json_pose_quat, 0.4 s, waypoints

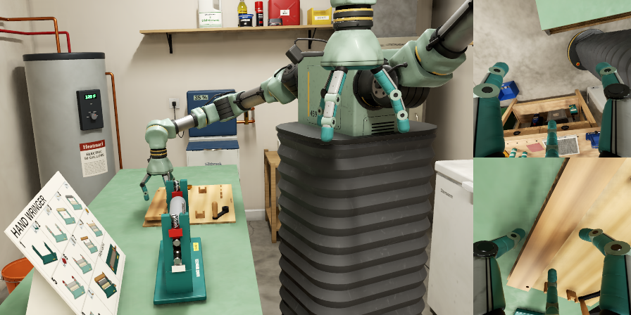R 443 -539 50, -1 0 -100, -94 34 1, 96, tips 0 -56 147, 48 28 147, -48 28 147. L 317 411 427, 0 0 -100, 0 -100 0, 142, tips 0 82 147, 71 -41 147, -71 -41 147. Base. Camera 747 994 539, -36 -91 -22, -93 37 -3
{"right": {"position": [0.443, -0.539, 0.050], "rotation": [0.004, 0.576, -0.817, -0.002], "gripper": 0.096, "thumb": [0.000, -0.056, 0.147], "index": [0.048, 0.028, 0.147], "middle": [-0.048, 0.028, 0.147]}, "left": {"position": [0.317, 0.411, 0.427], "rotation": [0.001, 1.000, 0.001, -0.001], "gripper": 0.142, "thumb": [0.000, 0.082, 0.147], "index": [0.071, -0.041, 0.147], "middle": [-0.071, -0.041, 0.147]}, "base": [0.000, 0.000, 0.000]}

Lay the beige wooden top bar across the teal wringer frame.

{"right": {"position": [0.443, -0.539, 0.030], "rotation": [0.003, 0.576, -0.817, 0.000], "gripper": 0.067, "thumb": [0.000, -0.040, 0.147], "index": [0.035, 0.020, 0.147], "middle": [-0.035, 0.020, 0.147]}, "left": {"rotation": [0.001, 1.000, 0.001, 0.000]}}
